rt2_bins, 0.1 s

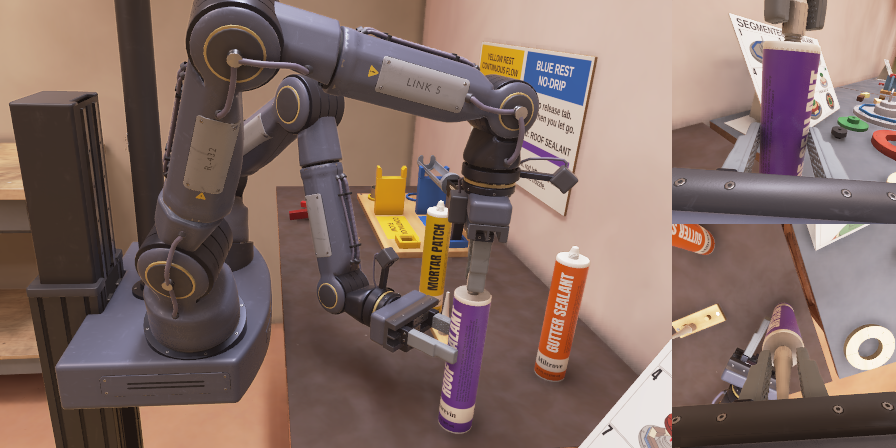R 451 -300 241, 0 0 -100, -26 -97 0, 26. L 445 -292 129, 65 -76 0, -76 -65 -1, 48. Base. Camera 189 -927 559, 11 93 -36, 99 -10 4

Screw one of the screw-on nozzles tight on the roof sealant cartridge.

0 128 128 128 128 128 128 220 128 128 128 128 128 128 161 128 128 128
